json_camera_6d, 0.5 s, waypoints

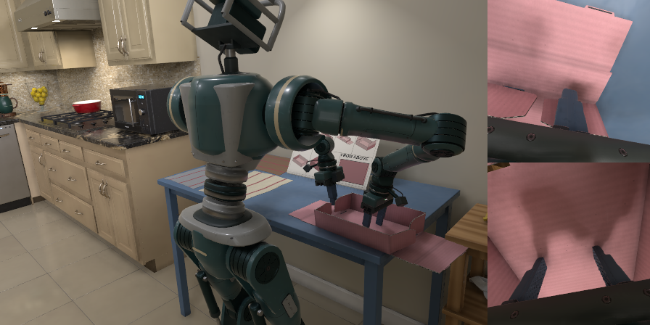R 416 204 1218, -5 92 40, -77 22 -60, 70. L 328 143 1370, 19 98 10, 77 -22 60, 0. Base. Camera 1374, -7 -96 -28
{"right": {"position": [0.416, 0.204, 1.218], "rotation": [0.640, 0.332, -0.694, -0.767, 0.222, -0.601], "gripper": 0.070}, "left": {"position": [0.328, 0.143, 1.370], "rotation": [-0.607, 0.036, 0.794, 0.770, -0.217, 0.599], "gripper": 0.000}, "base": [0.000, 0.000, 0.000]}

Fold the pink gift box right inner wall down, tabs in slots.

{"right": {"position": [0.439, 0.140, 1.165], "rotation": [0.635, 0.334, -0.696, -0.771, 0.220, -0.598], "gripper": 0.050}, "left": {"position": [0.317, 0.100, 1.329], "rotation": [-0.594, 0.099, 0.798, 0.770, -0.216, 0.600], "gripper": 0.000}, "base": [0.000, 0.000, 0.000]}
